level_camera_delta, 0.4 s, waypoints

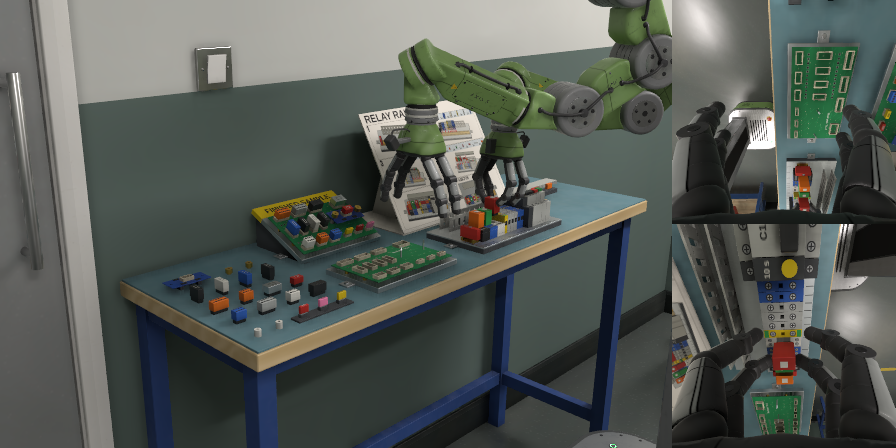R 358 448 1662, -5 100 -5, 68 0 -74, 45, tips 18 -31 147, 18 30 146, -18 19 147, -18 -20 147. L 154 382 1395, 0 100 0, -66 0 75, 126, tips 18 74 147, 18 -74 147, -18 -74 147, -18 74 147. Base. Camera 545, 0 29 96, 100 1 0

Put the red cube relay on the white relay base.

R498511499499500501501t500500500i500500500m500487495r500513495 L500500500 B500500500
